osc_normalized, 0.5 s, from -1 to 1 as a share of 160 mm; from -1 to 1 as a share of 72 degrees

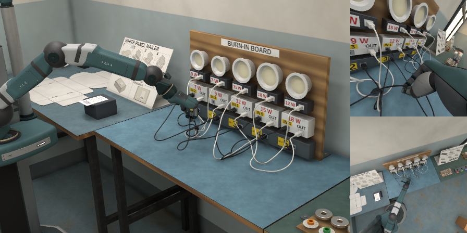R 589 524 109, -11 32 -94, 95 31 0, 0, tips 14 40 124, 17 50 125, 7 45 63. Base. Camera 1732 -695 802, -66 65 -38, 72 70 -5

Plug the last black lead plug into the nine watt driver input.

[0.033, -0.103, 0.287, 0.003, -0.001, -0.021, 1.00, 0.000, 0.000, 0.000, 0.000, 0.000, 0.000, 0.000, 0.000, 0.000, 0.000, 0.000, 0.000]
